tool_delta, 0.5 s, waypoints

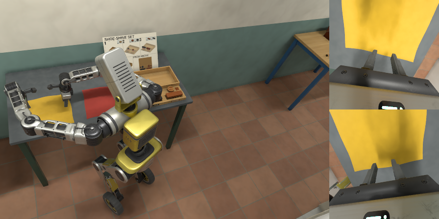R -437 1272 1001, -13 99 -6, -42 0 91, 40. L -630 1272 912, 13 99 6, 42 0 -91, 40. Base. Camera 1337, 13 77 62, 99 -17 0

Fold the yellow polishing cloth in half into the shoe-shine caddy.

R491502549499500501500 L493497549500500500500 B500500500
